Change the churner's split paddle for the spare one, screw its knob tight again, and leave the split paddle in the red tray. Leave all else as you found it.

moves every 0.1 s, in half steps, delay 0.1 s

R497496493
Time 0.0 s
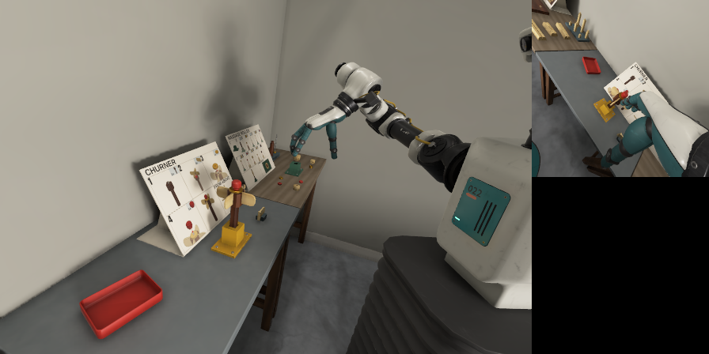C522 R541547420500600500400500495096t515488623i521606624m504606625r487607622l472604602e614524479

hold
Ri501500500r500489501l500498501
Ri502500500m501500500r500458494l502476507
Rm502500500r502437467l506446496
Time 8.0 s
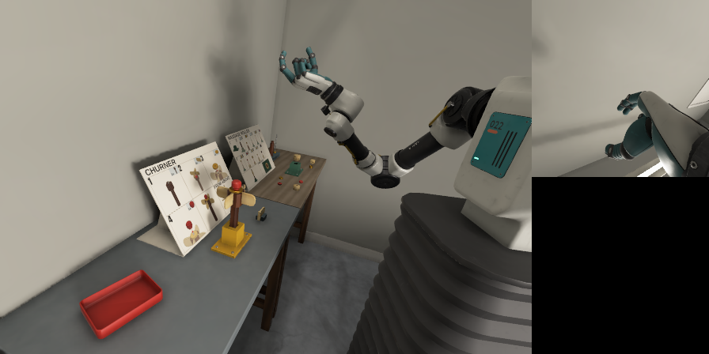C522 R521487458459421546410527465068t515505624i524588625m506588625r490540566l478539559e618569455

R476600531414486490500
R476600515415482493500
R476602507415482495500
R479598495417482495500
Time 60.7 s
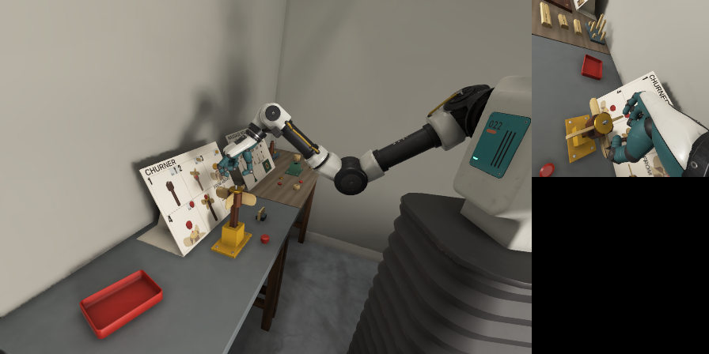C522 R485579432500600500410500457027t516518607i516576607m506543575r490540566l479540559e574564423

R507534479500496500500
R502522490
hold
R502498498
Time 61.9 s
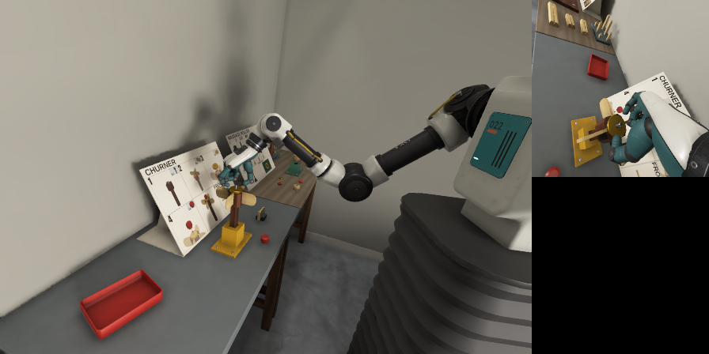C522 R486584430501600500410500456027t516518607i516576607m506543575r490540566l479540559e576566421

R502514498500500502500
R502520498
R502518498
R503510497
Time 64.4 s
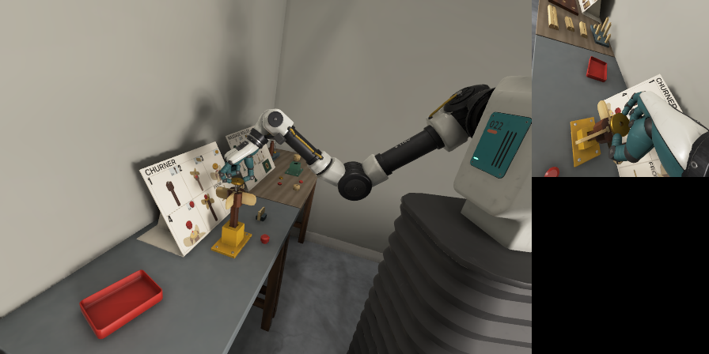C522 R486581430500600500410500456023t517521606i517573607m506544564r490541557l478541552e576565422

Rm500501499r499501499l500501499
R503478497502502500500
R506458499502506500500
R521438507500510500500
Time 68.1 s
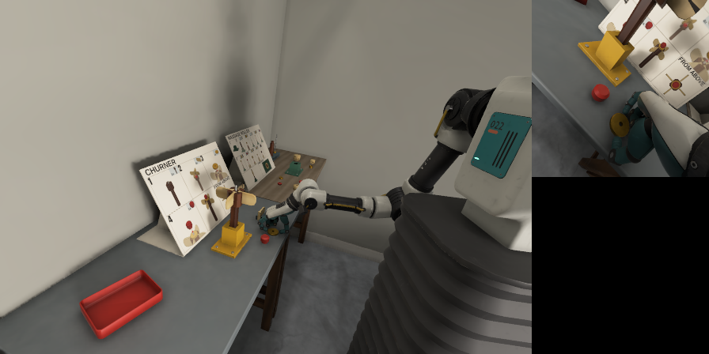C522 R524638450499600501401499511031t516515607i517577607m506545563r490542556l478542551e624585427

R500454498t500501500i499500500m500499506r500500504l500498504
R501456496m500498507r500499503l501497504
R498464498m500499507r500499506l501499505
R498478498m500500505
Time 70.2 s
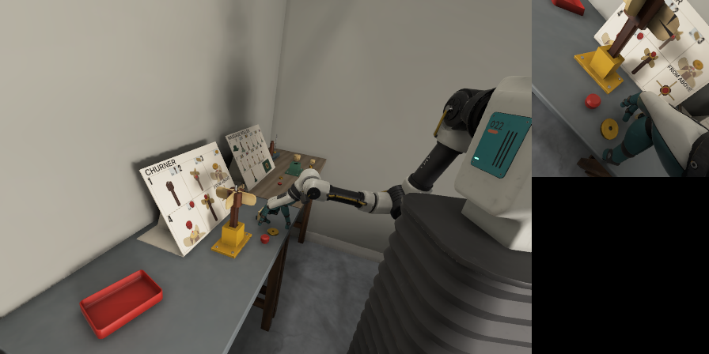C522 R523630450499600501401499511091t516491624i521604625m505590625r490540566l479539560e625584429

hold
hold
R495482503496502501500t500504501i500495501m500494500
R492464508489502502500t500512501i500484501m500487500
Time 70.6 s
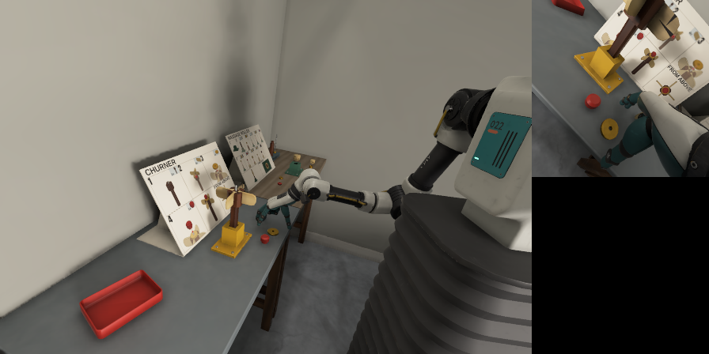C522 R523630450499600500401499511096t515488623i523605624m507606625r490540566l479539560e625584430

R486444515483504502500t500514501i500485501m500487500
R481430520476506505500t500513500i500488500m500487500
R472414524470508505500t500512500i500488500m500487500
R464406521468508507500t500513500i500488500m500488500
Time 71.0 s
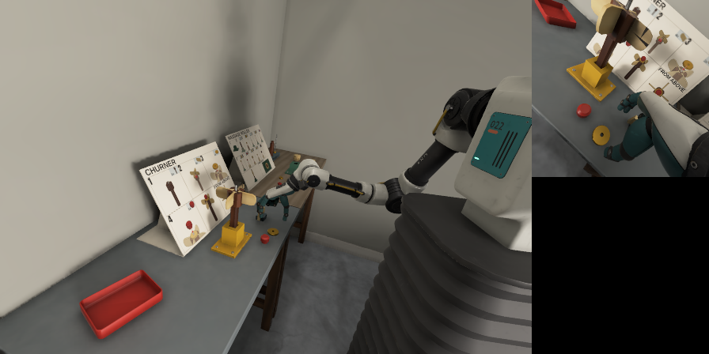C522 R519615454496598483401498516065t515506624i523584625m507586625r490540566l479539560e623578443

R456406512466510506500t500513500i500488500m500488500
R446406504463510508500t500511500i500495500m500489500
R440412494463510508500t500508500i500495500m500496500
R436416485466510506500t500502500m500496500
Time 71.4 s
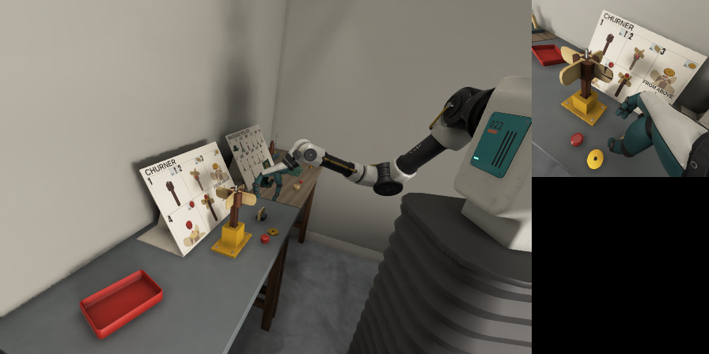C522 R509598455490592462403498522040t515519624i523574625m507573625r490540566l479539560e614570453

R437424481470508505500t500499500i501500500m500500501
R441434480472508506500t500507498i500496499m500495499r500500499l500500499
R452454479476506505500t500502500i500499500m500499500r500499500l500499500
R462472477483504504500t500508499i499495499m500496499r500500499l500500499
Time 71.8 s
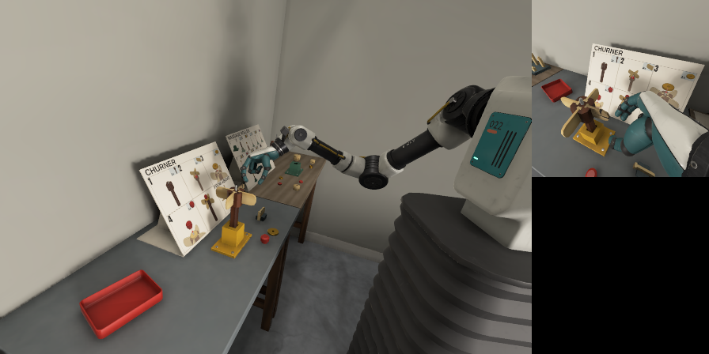C522 R496584451484581444404500528032t515524624i524570625m507570625r490540566l479539559e602567451

R475494476491504504500t500498501i500501501m500501501r500500501l500500501
R485510474495502503500i500501500
R496512483
hold
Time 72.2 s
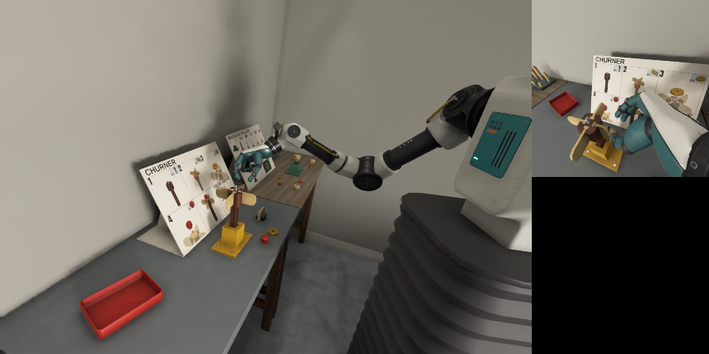C522 R491583446481576438405501530032t515523624i523570625m507571626r490540567l478539560e599568447

hold
hold
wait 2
R503494497
hold
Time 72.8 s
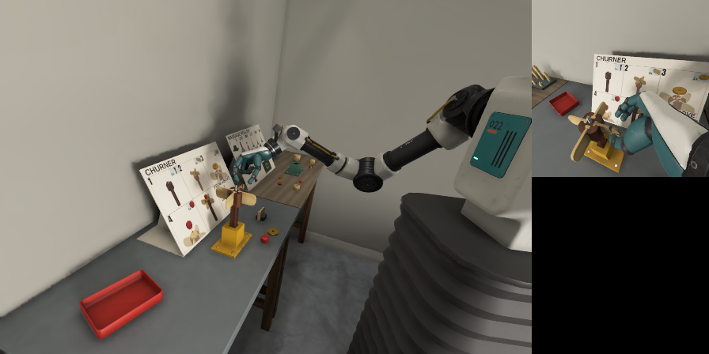C522 R491584446481577439405500530033t515523624i523571625m507571626r490540567l478539560e599568447

hold
hold
R497512485t500505500i500496501m500494500
R494524474500502500500
R494528472t500505500i500495500
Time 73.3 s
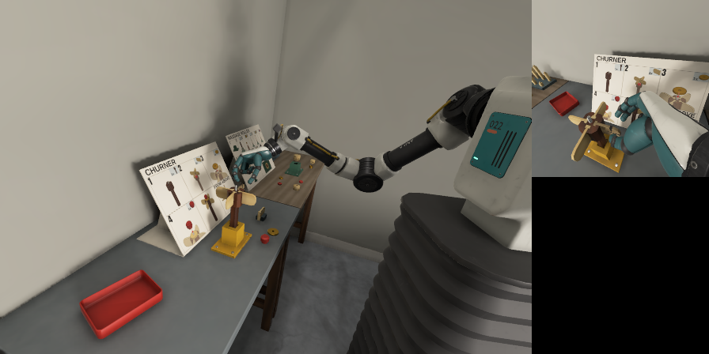C522 R491586445481577439405500530028t515525624i523569626m507568626r490540567l478539560e598570444

R496518481t500504499i500497499m500497499r500500499l500500499
R499510487t499500500m500499500
Rt499500500
Rm500501500l501500500
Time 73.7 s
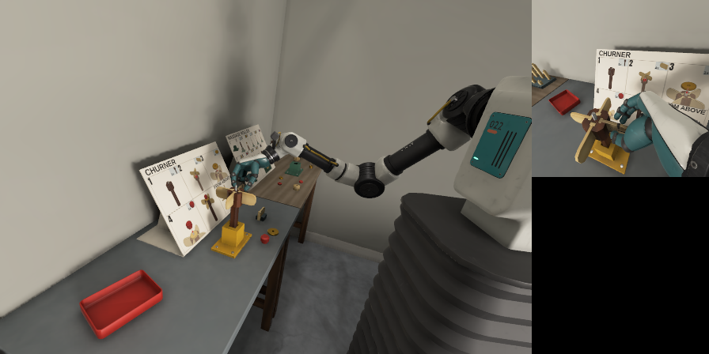C522 R489590441481577439405500531021t515529624i523565625m507564625r490540566l478539559e598572442

Rt500504500i500497500m500494500
Rt500505500m500495500
Rt500505500i500496500m500494500
Rt500504500i500496500m500494499
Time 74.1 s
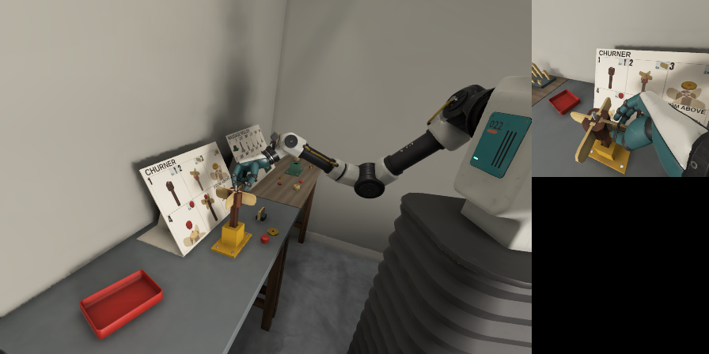C522 R490590441481577439405500531011t515533624i523561625m507558626r490540566l479539559e598572442

Rt500504500i500496500m500494500
Rt500504500i500496500m500495500
Rt500504500i500496500m500495500
Rt500499500i500496501m500500499
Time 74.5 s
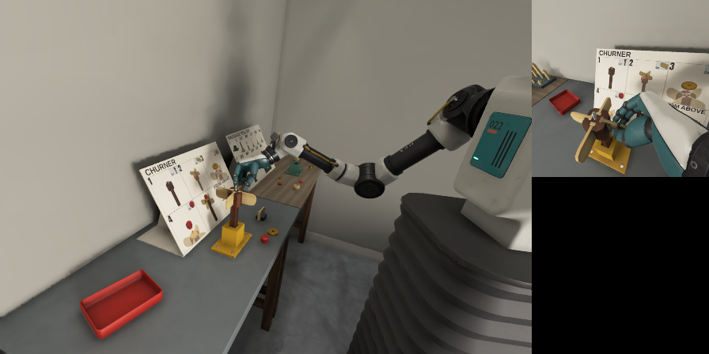C522 R490589441481577439405500531004t515536625i524556625m507554626r490540566l479539559e598572442

Ri500496500
Rt500502499i500496500m499498499
Rt501508498i500498499m499495499
Rt501512497i499497498m499494498r500500497l500500498
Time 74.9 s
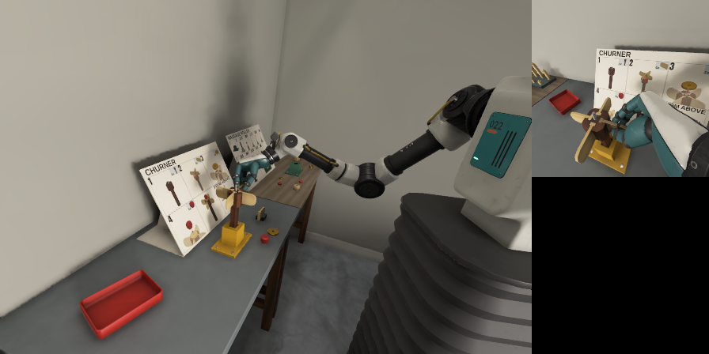C522 R490590441481577439405500531003t515536625i524553626m506553626r490540566l479539559e598572442

R502494498t501515496i499496498m500493497
R502486498t501513496i499495498r500500497l501500497
R500476498r500500497
R501464496l501501498
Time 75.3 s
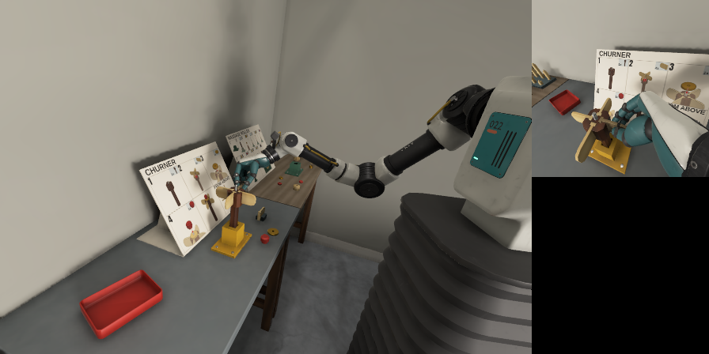C522 R490588441481577439405501531002t515537625i524554625m507553626r490540562l479539556e598571442

R501456496r500500497l500500498
R502444498
R502438498i498495498r500501497l500500498
R502442498
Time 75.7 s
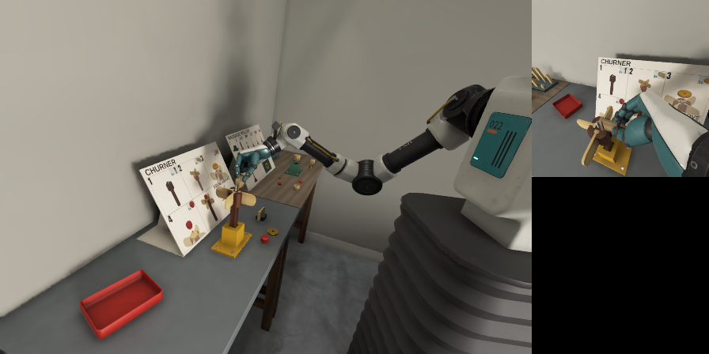C522 R490577441480577439405500531002t515537625i524554625m507553626r490540559l479539554e596569444

R501452496
R500472498m498492496r500501498l500501498
hold
R502496498
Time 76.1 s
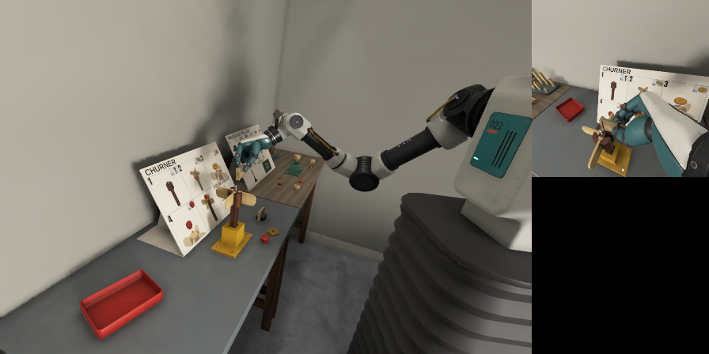C522 R489572441481577439405501531002t515537625i523554625m506553626r490541557l478540552e594567446

Rr499501499l500501499
R503494495
R507480487
R509468478
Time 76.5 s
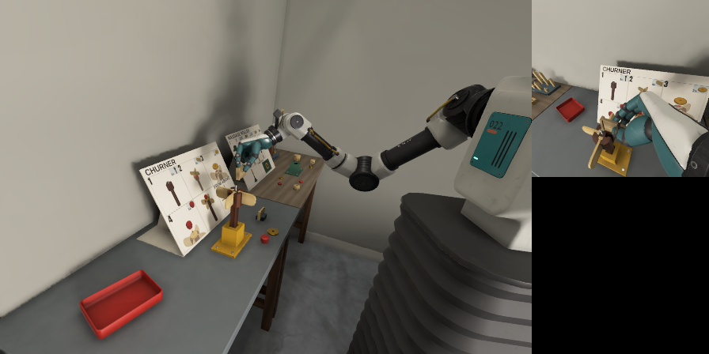C522 R490570441480577439405500531001t515537625i523554625m506552625r490542556l478541551e594567446

R512462474
R512464476
R507476485
hold
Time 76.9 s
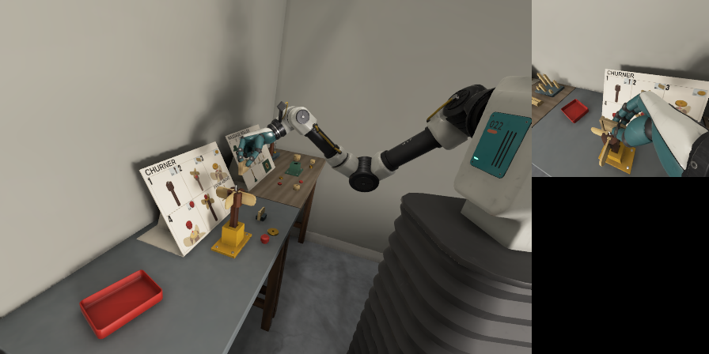C522 R492564437480577439405500531001t515537625i523554625m506552625r490542556l478541551e594567445

Rt500512496r500501500
hold
hold
B504506500
B510517500
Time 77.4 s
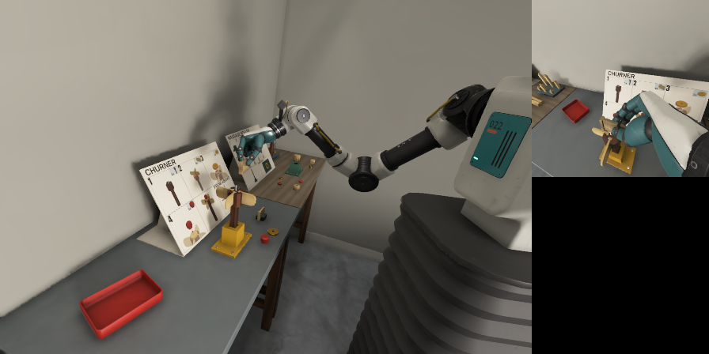C522 R492564437480576439405500531001t515537625i523554625m506552625r490543556l478541551e593567444

R498496491 B517529500
B523539500
Rt499511496 B529547500
B532553500
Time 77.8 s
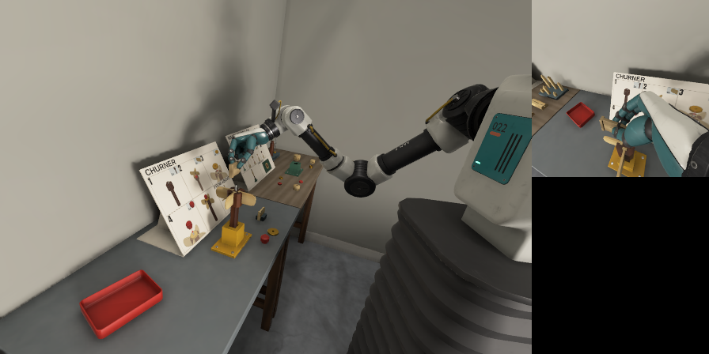C522 R479563418480577439405500531002t515537624i523554625m506552625r490543556l478541551e582568429

B533555500
B532554500
B530550499
B526543499
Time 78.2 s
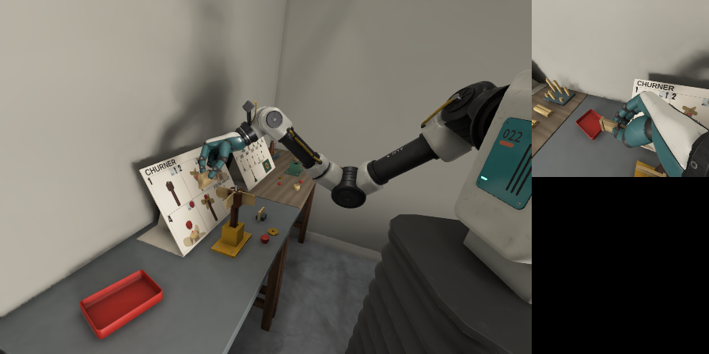C522 R465564400481577439405501531002t515537624i523554625m506552625r490543556l478541551e568567409

B522535500
B515525500
B507512500
hold
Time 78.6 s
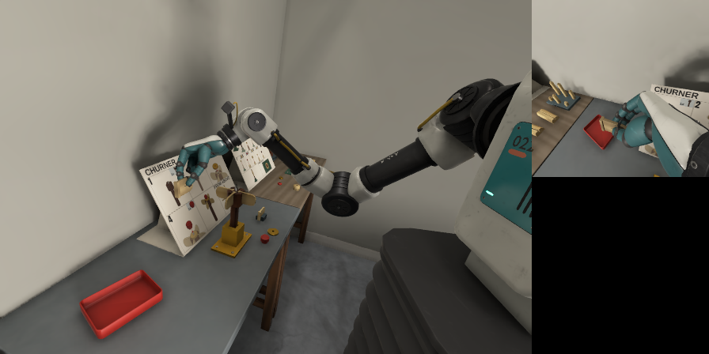C522 R457564389481577439405501531002t515537624i523554625m506552625r490543556l478541551e560567399

hold
hold
hold
Ri499496498m500492495
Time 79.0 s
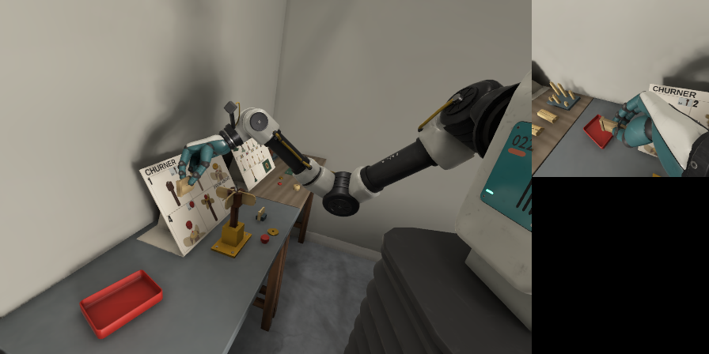C522 R459564391480576439405500531002t515537624i523554625m506552625r490543556l478541551e560567399

hold
hold
hold
hold
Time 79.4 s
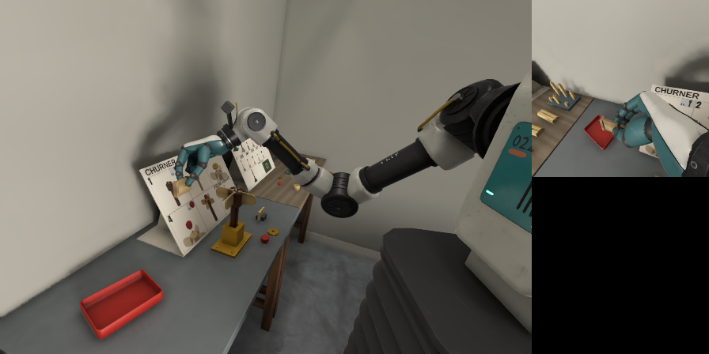C522 R458564390480577439405500531002t515537624i523554625m506552625r490543556l478541551e560567398

hold
R491512486502502500500
R480528471504504501500
R467548455508506500500
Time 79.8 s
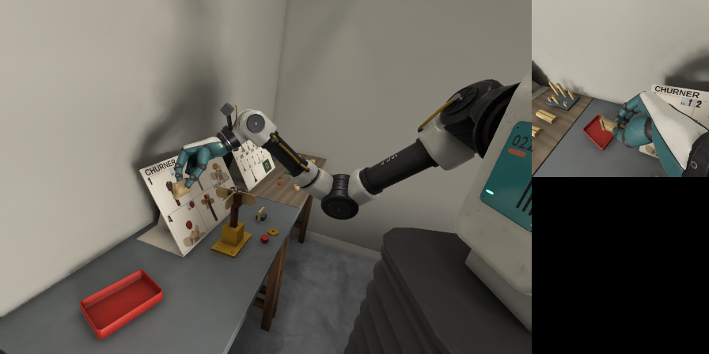C522 R456567388480577440405500532002t515537624i523554625m506552625r490543556l478541551e558569394

R459564447510508500500
R452574440510508500500
R451578437512510501500
R451578437512510501500
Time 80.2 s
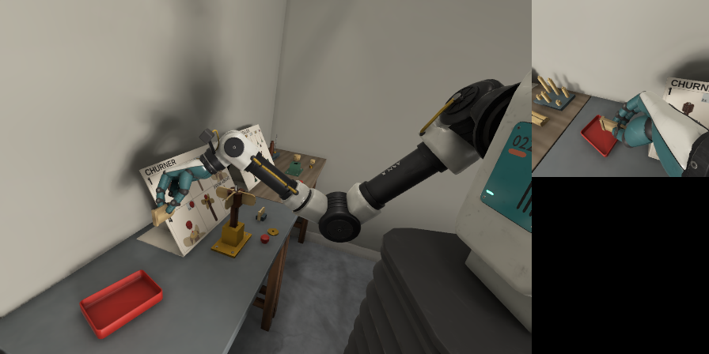C522 R446583377476581447407498537002t515537624i523554625m506552625r490543556l478541551e552574374

R452578440512510503500
R450578439512512503500
R450580439512512501500
R457582445512508501500
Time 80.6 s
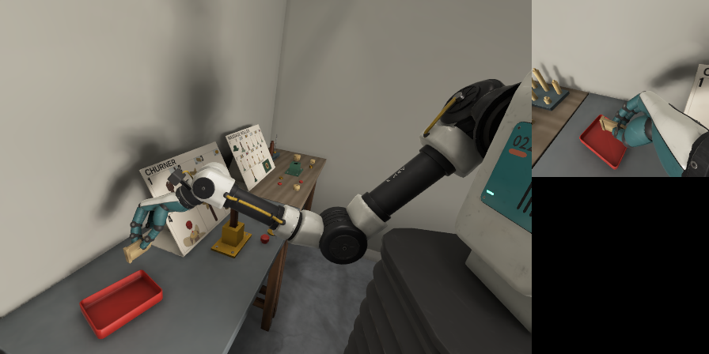C522 R435600365473585455410494544002t515537624i523554625m506552625r490543556l478541551e548573357

R467580457510506502500
R481572475
R494550490502504502500
R500528498
